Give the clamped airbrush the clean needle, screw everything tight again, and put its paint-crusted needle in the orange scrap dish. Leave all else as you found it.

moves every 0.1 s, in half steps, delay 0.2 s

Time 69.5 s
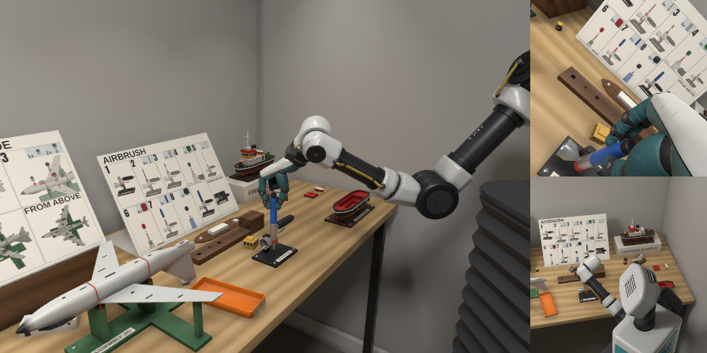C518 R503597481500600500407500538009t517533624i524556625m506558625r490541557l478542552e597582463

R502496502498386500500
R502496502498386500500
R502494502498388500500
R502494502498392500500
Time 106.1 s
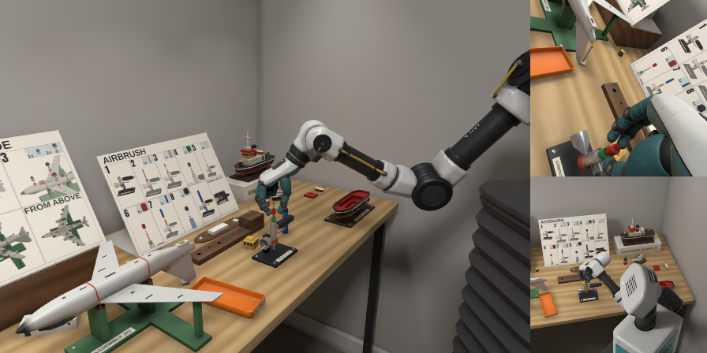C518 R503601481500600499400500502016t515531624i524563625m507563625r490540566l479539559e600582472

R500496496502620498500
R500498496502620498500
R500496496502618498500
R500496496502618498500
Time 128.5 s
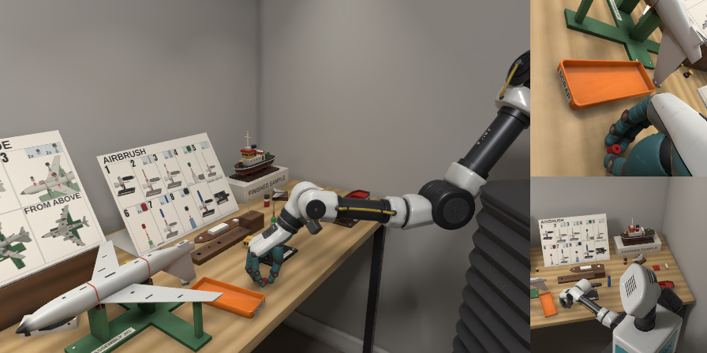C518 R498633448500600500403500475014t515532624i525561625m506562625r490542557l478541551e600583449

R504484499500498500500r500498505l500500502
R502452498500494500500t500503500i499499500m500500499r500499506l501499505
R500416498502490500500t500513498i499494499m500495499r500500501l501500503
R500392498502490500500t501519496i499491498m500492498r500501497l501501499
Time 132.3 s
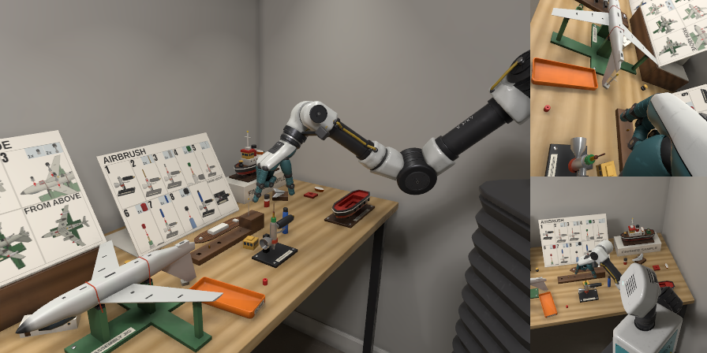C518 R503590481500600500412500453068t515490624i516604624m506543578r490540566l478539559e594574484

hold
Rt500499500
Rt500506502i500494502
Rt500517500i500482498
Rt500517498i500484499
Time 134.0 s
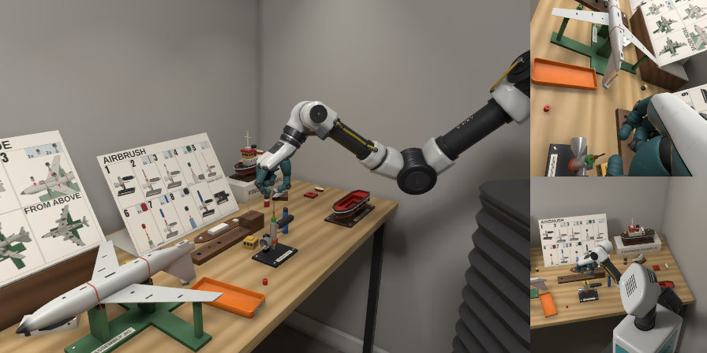C518 R503590481500600500412500453008t518530607i518563608m506544574r490540566l478539559e594574484

Rt500499500i500499500m500500501r500500501
Rt500504499i500498499m500500499r500500499l501500499
Rt500505500i499500500m500501500r500500499l501500500
Rt500501499i500498499m500500499
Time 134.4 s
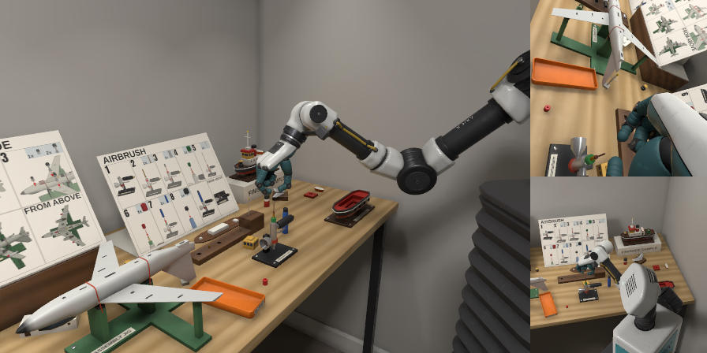C518 R503590481500600500412500453008t517529606i518561608m506543574r490540566l479539559e594574484

Rt500500501i500501501m500500501r500500501l500500501
R502498498t501500500i500499500
R500506498t501503499i501497499m500500499r500500499l500500499
R498516498t500502500i500501500m500500501r500500499l501500500
R498524498i500501500r500499500l501500500
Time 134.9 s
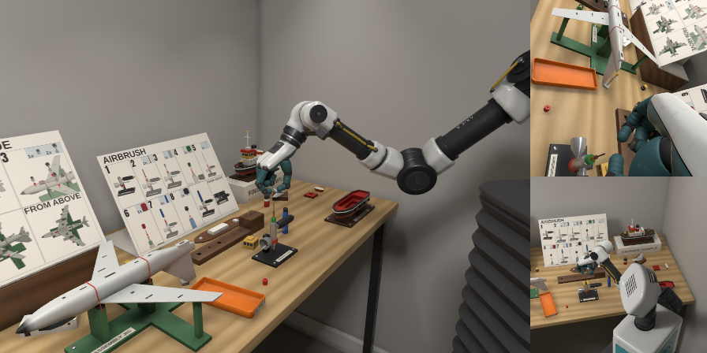C518 R503590481500600500412500453006t518531606i518561608m506543574r490540566l479539560e594574483

R500526500m500500501r500500501l500500501
R500526498
R502526498
R502526498
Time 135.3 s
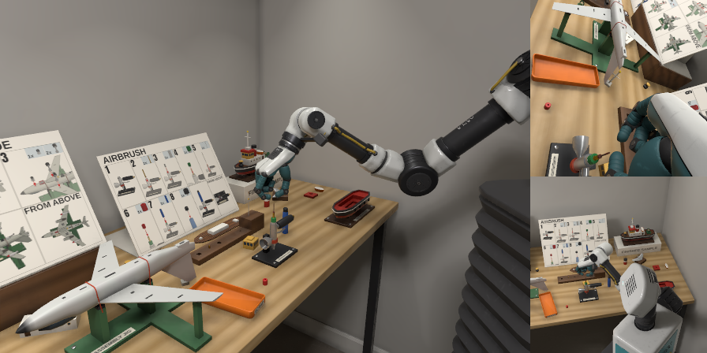C518 R502595481500600500412500453004t518533606i518561608m506543575r490540566l479539559e595575483

R502526498
R502522496
R502518496
R502514498
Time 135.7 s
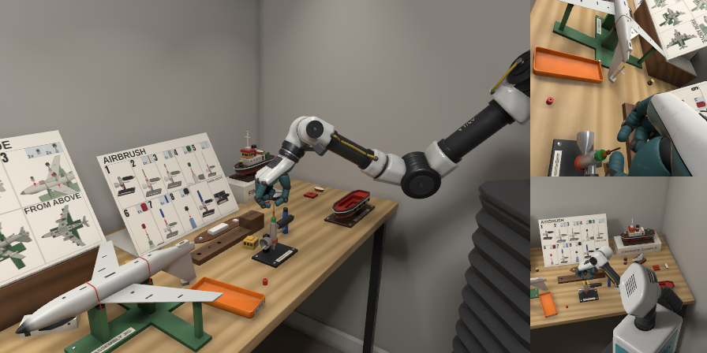C518 R502601481500600500412500453004t518533606i518561608m506543574r490540566l479539560e597577482

R502510498
hold
hold
hold
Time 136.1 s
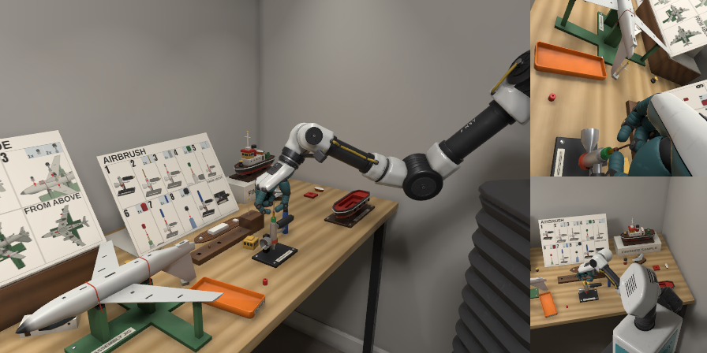C518 R502605481500600500412500453004t518533606i518561608m506543574r490540566l479539560e598578481

Rt500505500i500495500
hold
hold
Ri501495500
Rt500496500i501495500
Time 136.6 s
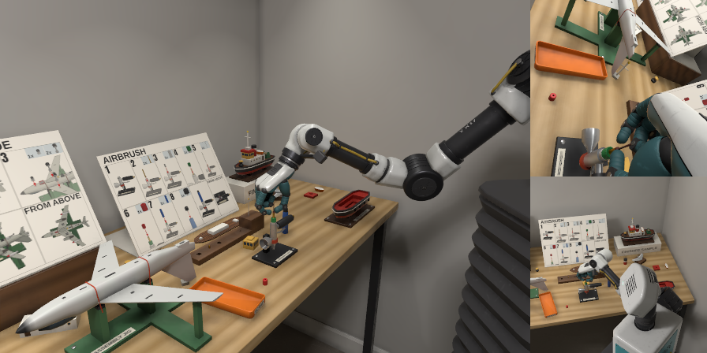C518 R502605481500600500412500453000t518536606i518558608m506543574r490540566l479539560e598578481

Ri501495500
Rt500500499i500500499r500500499
Rt500503498i500499498m500500497r500500497l500500498
Rl501500497
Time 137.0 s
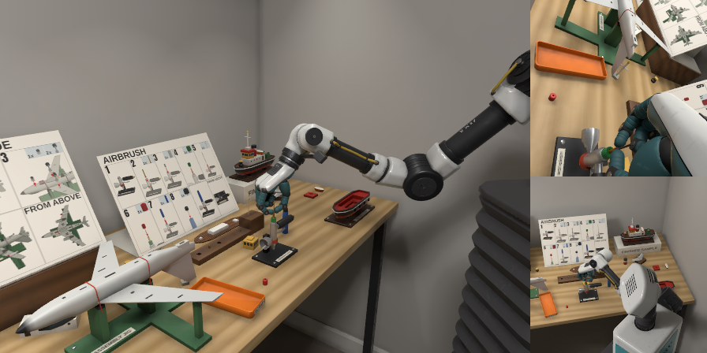C518 R502605481500600500412500453000t517535606i519553608m506543574r490540566l479539560e598578482

Rt500503499i500498499m500500497r500500497
Rm500500497r500500497l501500497
Rm500500497r500500497
Rm500500497l500500498
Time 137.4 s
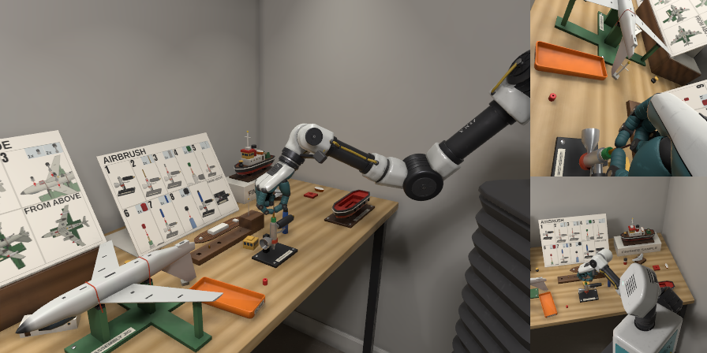C518 R502605481500600500412500453000t517537605i519553607m506543571r490540563l479539557e598578482

Rm500500497r500501498l500501498
Rm500501498
hold
hold
hold
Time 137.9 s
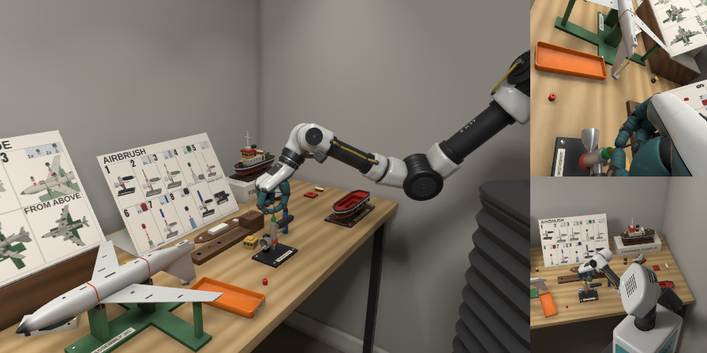C518 R502605481500600500412500453000t517537605i519553607m506544567r490541560l479540554e598577482

R502500500
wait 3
R502496498
R502492498
R500488498
R502482498i500497499r499501499
R502480498
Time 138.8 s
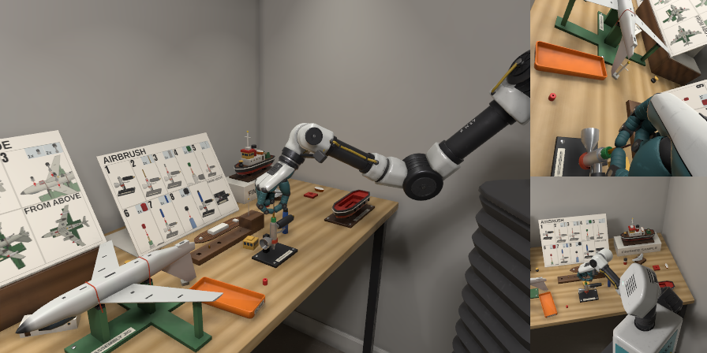C518 R502604481500600500412500453000t517537605i519553607m506544567r490541560l479540554e597577482

R502478498
R502464498t500502500
R502448498
R502440498
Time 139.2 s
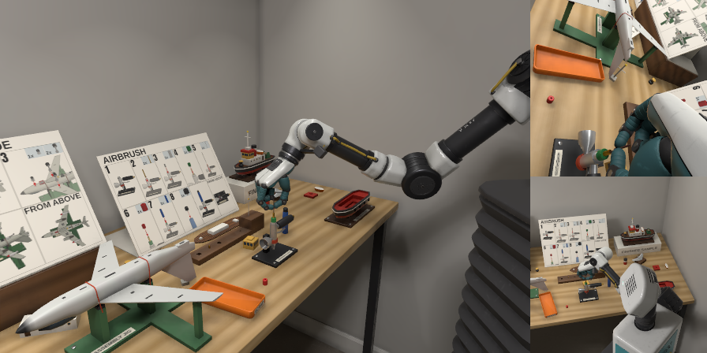C518 R502601481500600500412500453000t517537606i519553607m506544567r490541559l479540554e597577482

R502438498i501497498
R502440498
R502438498m500500501r500500501
R502438498i500498499l500500501
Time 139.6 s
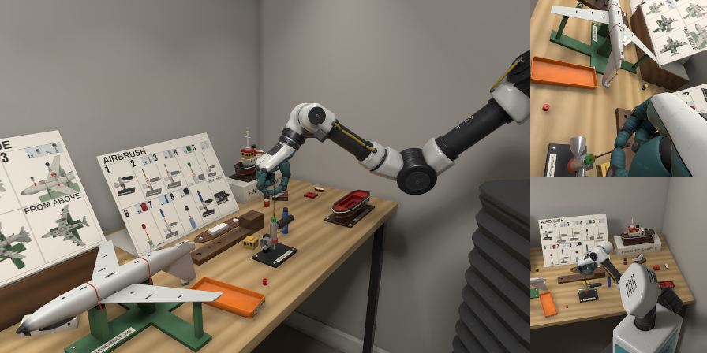C518 R502588481500600500412500453000t517537606i519552607m506544567r490541559l479540554e593573484

R502438498
R502442496
R502446496
R502462498
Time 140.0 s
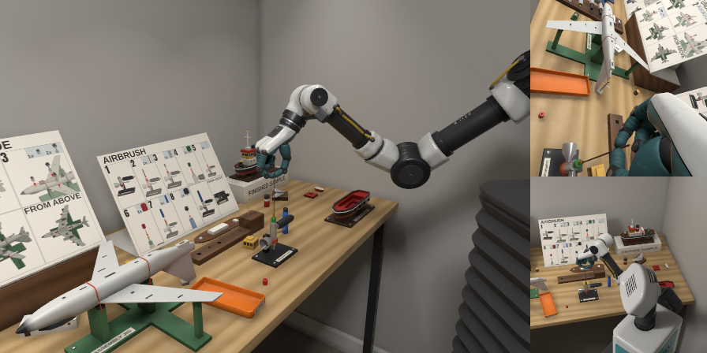C518 R502577481500600500412500453000t517537606i519552607m506544567r490541560l478540555e589569484

R502480498
R502492498
hold
hold
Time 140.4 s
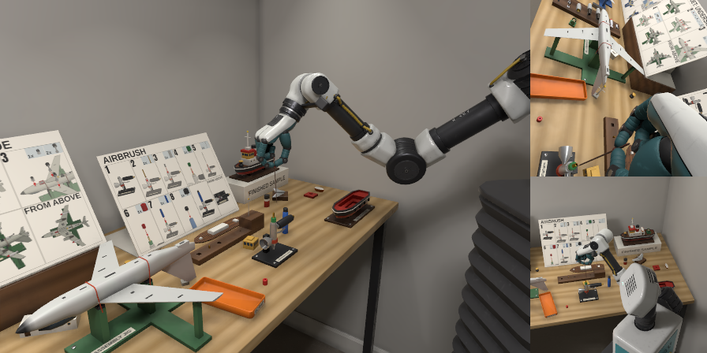C518 R502572481500600500412500453000t517537606i519552607m506544567r490541560l478540555e588567485

hold
R496480481511490505500
R488466464521482513500
R481468445526476517500
R478484437526474515500
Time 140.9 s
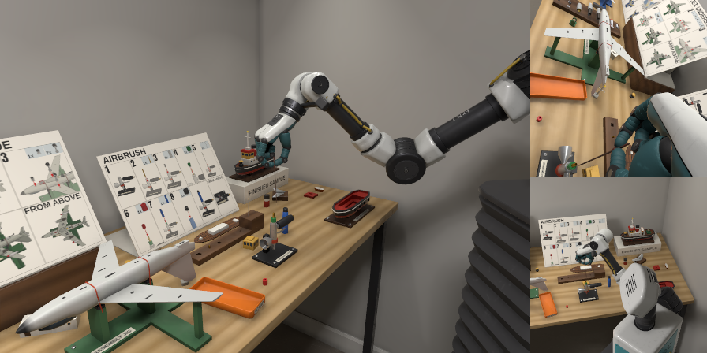C518 R502572481499600502413500451000t517537606i519552607m506544567r490541560l478540555e587567483

R472496432524472515500
R470504430522472517500
R468508430520472519500
R469512426518470518500
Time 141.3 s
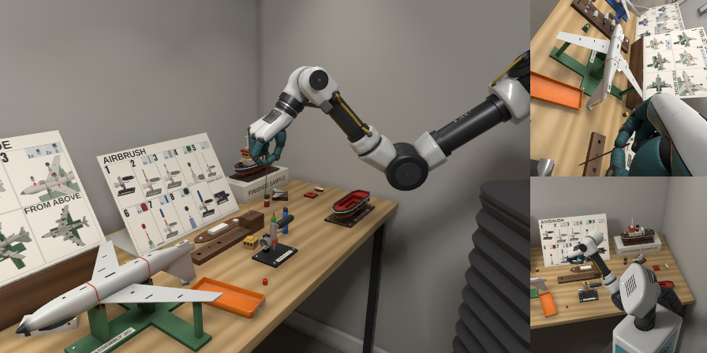C518 R496568470487597518423501436000t517537606i519552607m506544567r490541560l478540555e582567468

R467514427518470518500
R466518429518470520500
R464520431516470520500
R464520435514470520500
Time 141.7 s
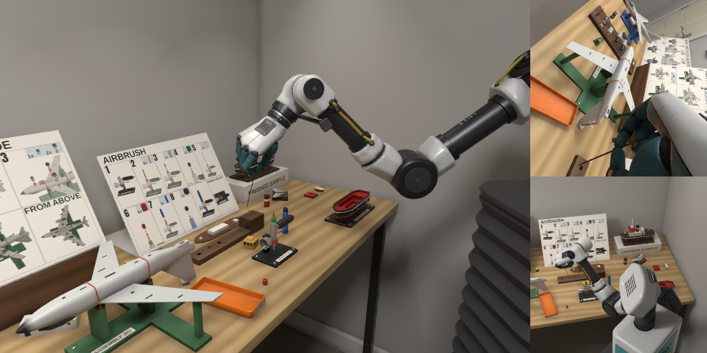C518 R488571454469591526439502421000t517537606i519552607m506544567r490541560l478540555e581567451

R463520437511470522500
R465522439511468522500
R463524439509468523500
R464520445507472521500
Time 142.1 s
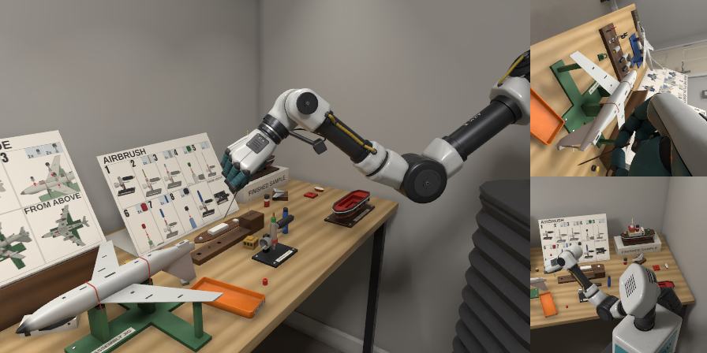C518 R480575443453584527454503411000t517537606i519552607m506544567r490541560l478540555e581566446

R478512463504482515500t500503499i500497499
Rl501500499
R502496496500498502500m500500499r500500499
hold
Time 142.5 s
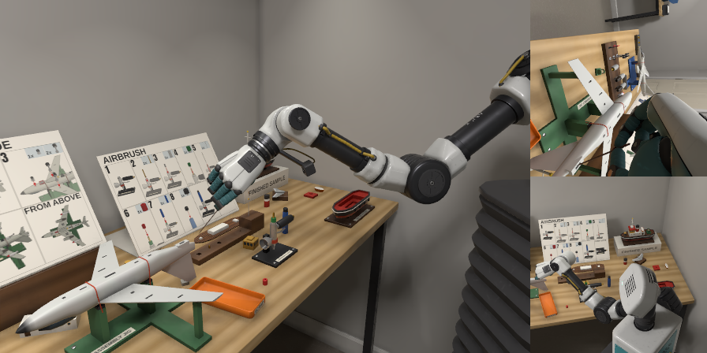C518 R473579433438576521471503404000t517537606i519552608m506544567r490541560l478540555e581565442

Rm500499500r500500501
Rr500500501l500500501
R502502498m500500501
R500520498
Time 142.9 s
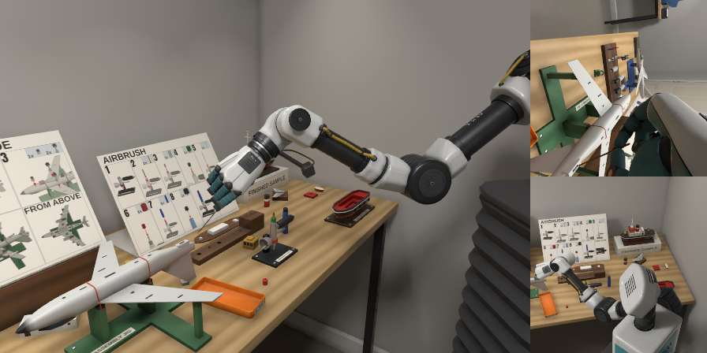C518 R473579433437575521472503404000t517537607i519552608m507544567r490541560l479540554e581566442

R500542498
R500556498
R500558496500500502500
R500556496
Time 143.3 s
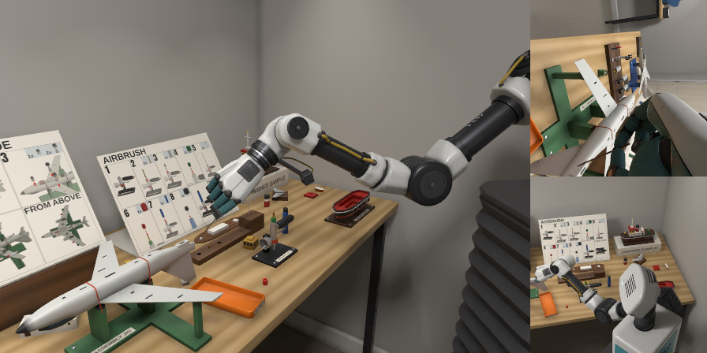C518 R472585433437575521472503404000t517537607i519552608m507544568r490541560l478540555e582566442

R502556496502498502500
R502556496
R500556496
R500556498500500502500
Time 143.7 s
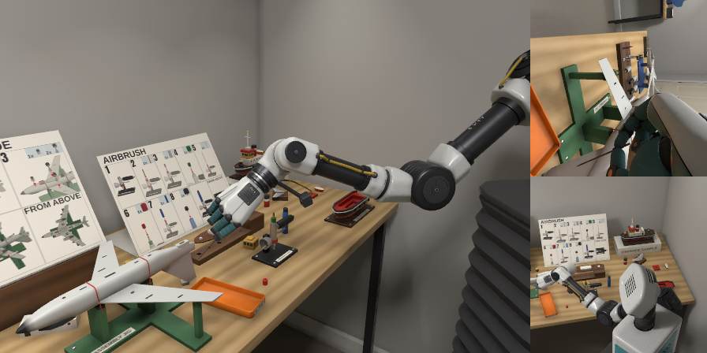C518 R472597432437575520472503404000t517537607i519552608m507544568r490541560l478540555e585569443

R500554498
R500546498
R502540498
R504532497
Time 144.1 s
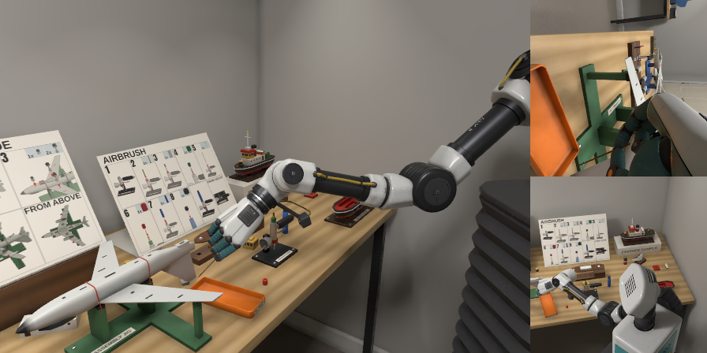C518 R472609432436574520473503404000t517537607i519552608m507544568r490541560l478540555e586571444

R508526497
R515518494
R519514494
R521512493
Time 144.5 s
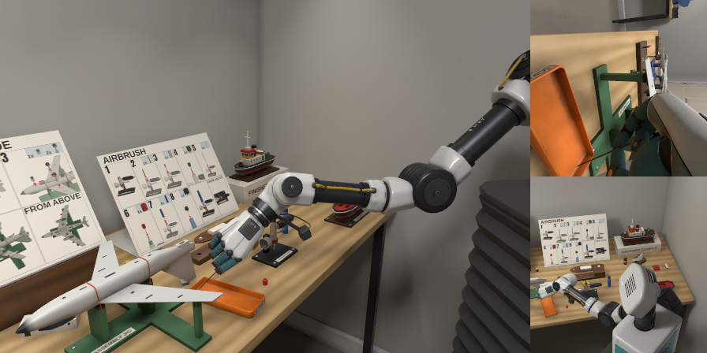C518 R473616432436574520473503404000t517537607i519552608m507544568r490541560l478540555e587572444

R521514493
R521516493
R519516494
R519516494
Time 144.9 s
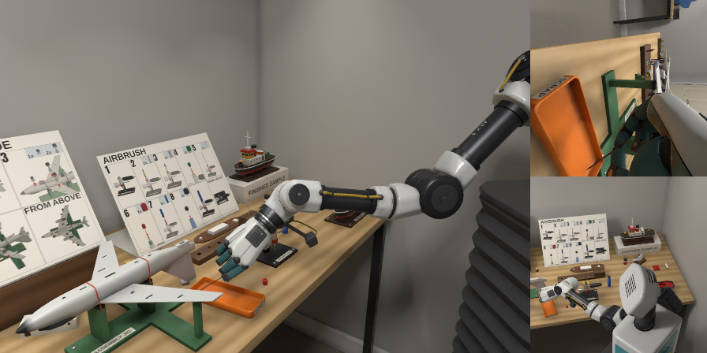C518 R476619431436574520473503404000t517537607i519552608m507544568r490541560l478540555e590574443

R517518494
R517518494
R515518496
R514520498
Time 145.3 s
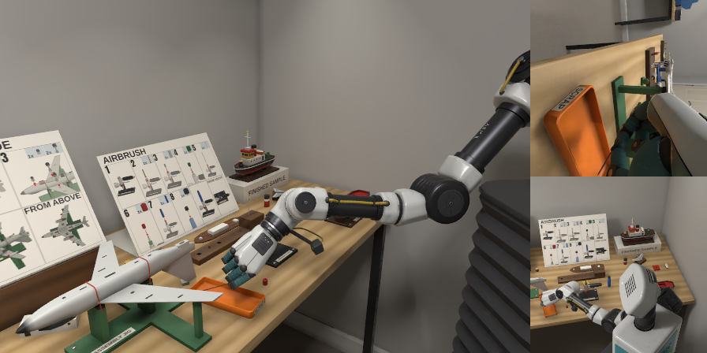C518 R479623430436574520473503404000t517538606i519552608m507544568r490541560l478540555e593577443

R512522498
R510522497
R510520497
R508512497
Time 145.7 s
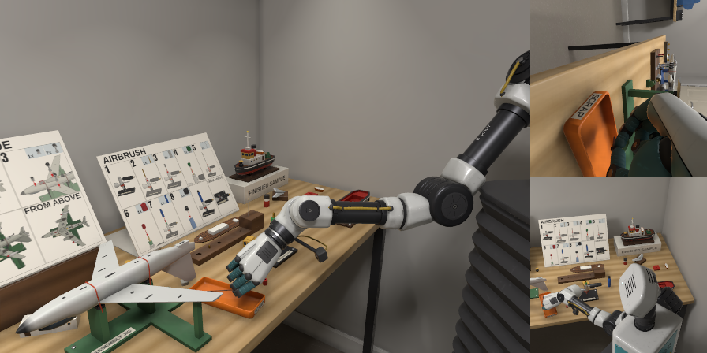C518 R482629430436574520473503404000t517538606i519552608m507544568r490541560l478540555e595579442

hold
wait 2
Rt500501499i500499499
Rt500501500i500499500
Rt500498500i500502500
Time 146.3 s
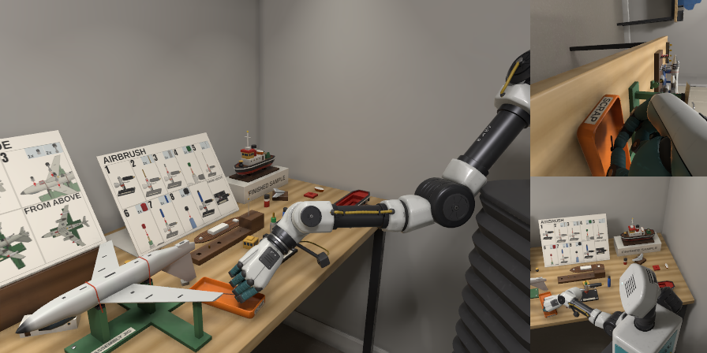C518 R483631429436574520473503404000t517538606i519552608m507544568r490541560l478540555e596579442

Rt500495500i499505500
Rt500493500i499509500m500500502r500500501l500500501
Rt500496500m500499503r500499503l500499502
Rm500499504r500499504l501499503
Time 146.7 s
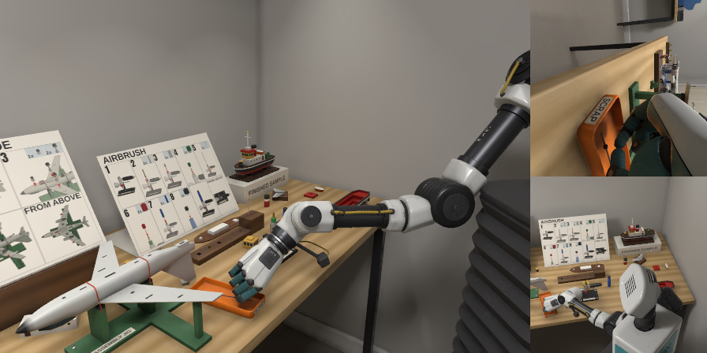C518 R483631429436574520473503404000t517536606i519554608m507544568r490541560l478540555e596579442

Rm500499503r500499503l501499503
R502492498m500500502r500500502
R502484498m500500502r500500502l500500502
R502476498
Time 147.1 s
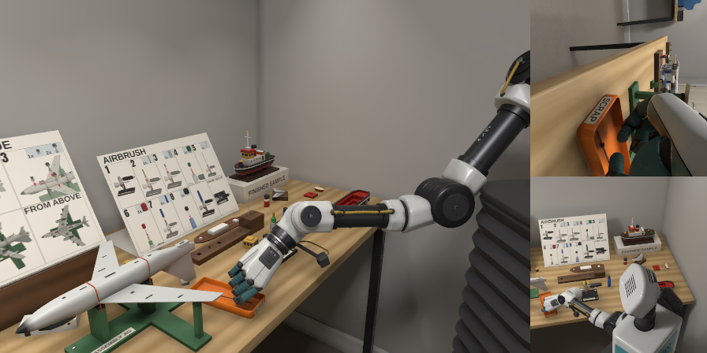C518 R483631429436574520473503404005t517532606i518561608m507543572r490540564l479539558e596579442

R502472498m500501502
R500462498
R500448498
R500438498
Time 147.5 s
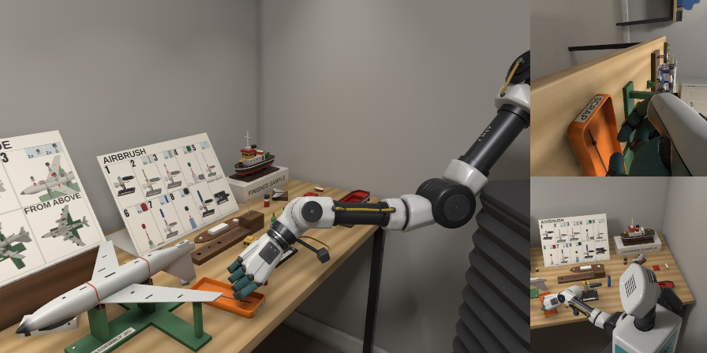C518 R483627429436574520473503404005t517532606i518561608m507543574r490540566l478539560e596579442

R502438498
R502450498
R502470498
R502486498
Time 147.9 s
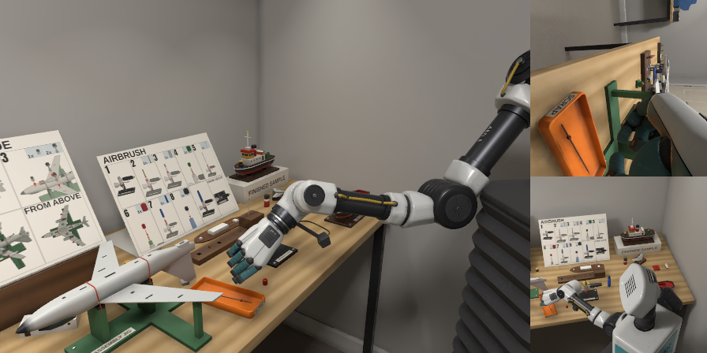C518 R483617429436574520473503404005t517532606i518561608m507544574r490540566l478539560e596579441

hold
hold
hold
R492474531497514492500
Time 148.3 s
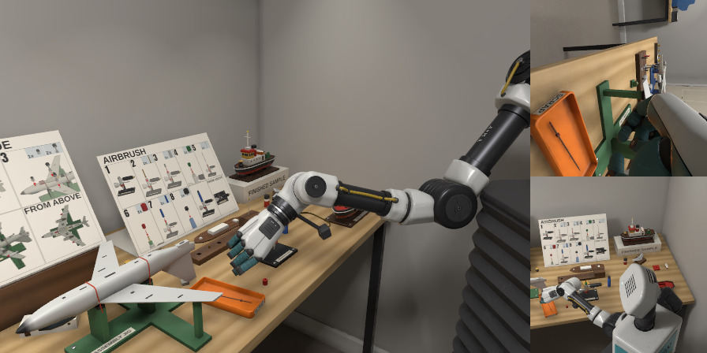C518 R483613429436574520473503404005t517532606i518561608m507544574r490540566l478539560e596579441

R484450565494528485500
R477434588492534481500
R479436588490534481500
R481436588488536482500
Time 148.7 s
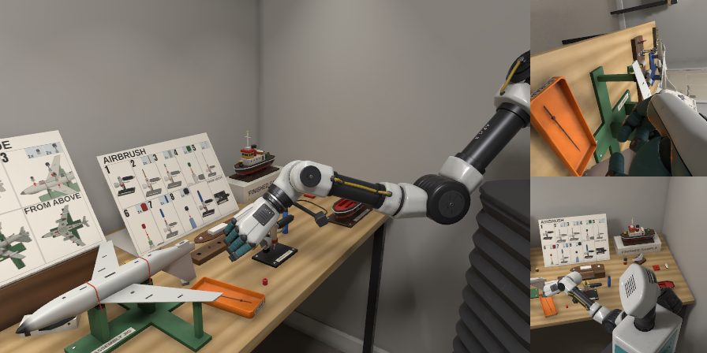C518 R481607438444579525462502408005t517532606i518561608m507544574r490540566l478539560e593578443

R485440587488536482500
R493442588488536482500
R501444589488534484500
R513450590486534484500
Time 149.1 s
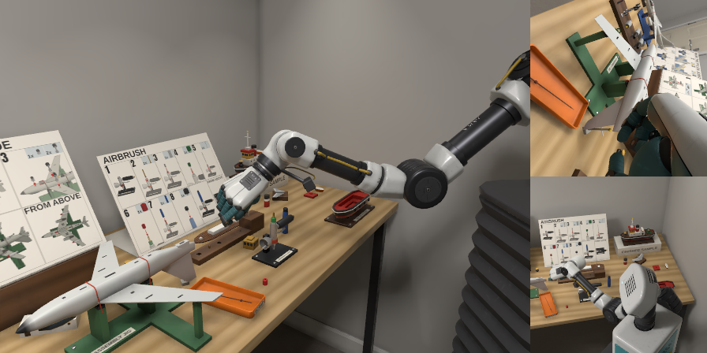C518 R477596456461587530441501420005t517532606i518561608m507544574r490540566l478539560e585572452

R521454591486536486500
R527462592484536486500
R531470591483536488500
R529480592483534490500
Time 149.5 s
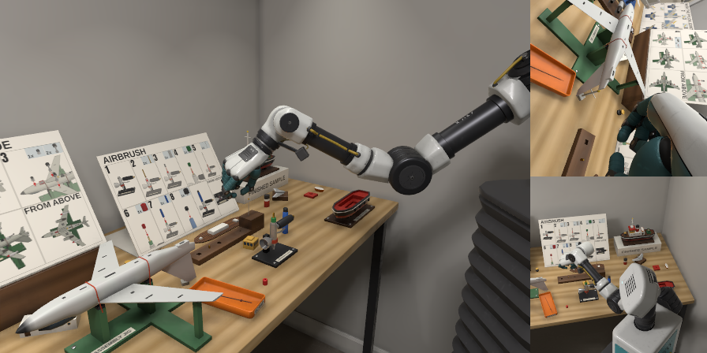C518 R481587477480594527421501439005t517532606i518561608m507544574r490540566l478539560e581567466

R525492592483534490500
R515504593481536492500
R507516592481536492500
R499528593481536494500
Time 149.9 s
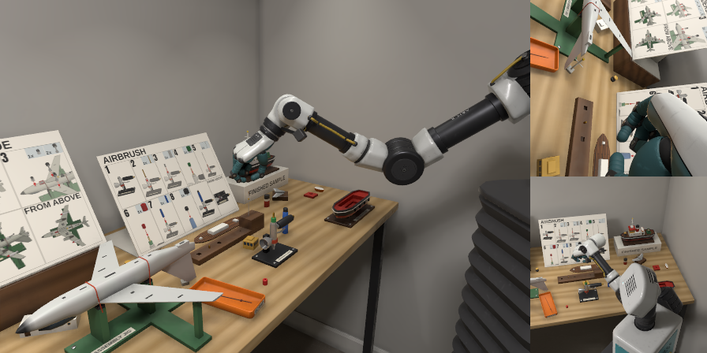C518 R486585493491598520410501456005t517532606i518561608m507544574r490540566l478539560e583565477

R493538592480534496500
R491542590480534498500
R492540582482532498500
R497526554490522499500
